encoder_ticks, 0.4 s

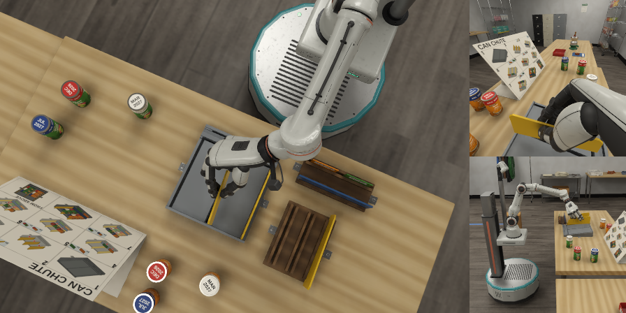R joints 1 14 91 -64 60 108, 758 -135 139, 57 2 -82, 2 -100 -1, 0, tips 22 53 176, 34 73 178, 9 74 177, -15 60 80, -31 59 72. Torso joints 338. Base. Camera 824 -67 1220, -15 -6 -99, -40 91 1
2056,2209,3079,1317,2730,3274,0,22,53,176,34,73,178,9,74,177,-15,60,80,-31,59,72,338,0,0,2048

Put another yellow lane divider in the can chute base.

2056,2216,3099,1301,2714,3308,0,23,68,171,31,65,175,9,67,174,-14,60,80,-31,59,72,338,0,0,2048
